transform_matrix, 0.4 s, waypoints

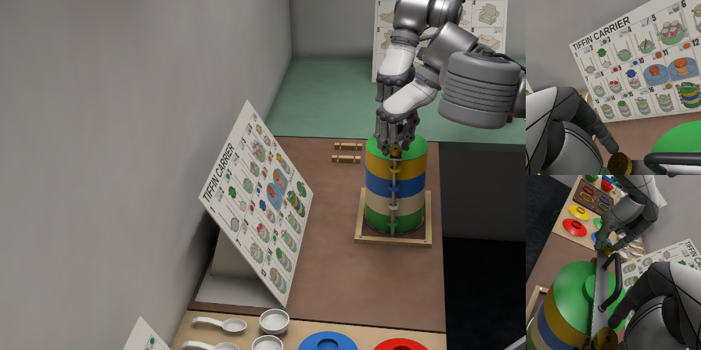R 559 -78 246, 0 0 -100, 36 93 0, 15, tips 15 29 134, 17 73 135, 7 47 80, -11 44 71. L 559 87 245, 0 0 -100, -83 -55 0, 16, tips 15 -28 134, 16 -73 135, 7 -47 80, -11 -43 71. Base. Camera 539 1319 950, 21 -82 -53, -98 -20 -7
right matrix: -0.934 0.357 0.003 0.559 0.357 0.934 -0.001 -0.078 -0.003 0.000 -1.000 0.246; gripper: 0.015; thumb: 0.015 0.029 0.134; index: 0.017 0.073 0.135; middle: 0.007 0.047 0.080; ring: -0.011 0.044 0.071
left matrix: 0.551 -0.835 0.000 0.559 -0.835 -0.551 0.003 0.087 -0.003 -0.002 -1.000 0.245; gripper: 0.016; thumb: 0.015 -0.028 0.134; index: 0.016 -0.073 0.135; middle: 0.007 -0.047 0.080; ring: -0.011 -0.043 0.071
base: 0.000 0.000 0.000

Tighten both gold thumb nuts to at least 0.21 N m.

right matrix: -0.934 0.357 0.003 0.559 0.357 0.934 -0.001 -0.078 -0.003 0.000 -1.000 0.245; gripper: 0.000; thumb: 0.015 0.035 0.133; index: 0.017 0.066 0.134; middle: 0.007 0.047 0.079; ring: -0.011 0.044 0.070
left matrix: 0.550 -0.835 0.001 0.559 -0.835 -0.550 0.002 0.087 -0.002 -0.002 -1.000 0.244; gripper: 0.000; thumb: 0.016 -0.044 0.130; index: 0.019 -0.056 0.131; middle: 0.007 -0.047 0.077; ring: -0.011 -0.043 0.069
